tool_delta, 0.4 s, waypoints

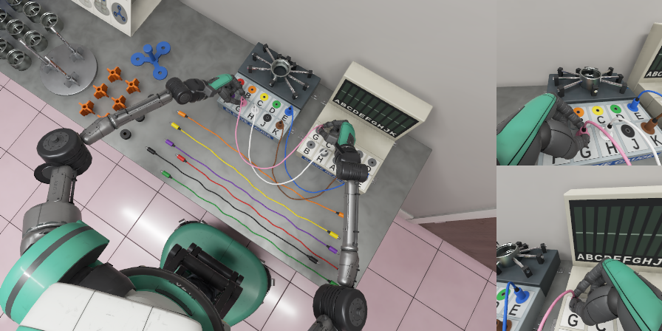R 236 971 335, -47 78 42, 66 0 75, 0, tips 15 38 123, 16 56 126, 6 44 69, -10 41 61, -22 40 56. L -25 982 438, 59 76 -27, -43 0 -90, 1, tips 17 -36 124, 16 -59 126, 7 -45 63, -10 -44 56, -22 -41 51. Base. Camera 1877, 0 98 22, 100 0 0

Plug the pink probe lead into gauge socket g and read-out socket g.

R501498499500500500500t500498500i500501500m500500499r500500500l501500499 L502501498500500500500t501501500i501499500m500500500r500500500l500500501 B500500500
